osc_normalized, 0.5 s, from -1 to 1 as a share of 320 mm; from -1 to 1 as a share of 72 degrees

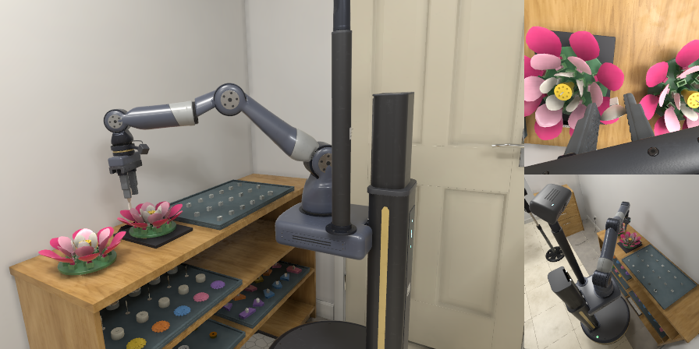R 531 407 174, -5 -2 -100, -38 93 0, 31. Base. Camera -409 1118 468, 52 -82 -22, -85 -53 -4

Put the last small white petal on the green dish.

[-0.008, 0.063, 0.001, -0.004, 0.002, 0.095, 0.46, 0.000, 0.000, 0.000]
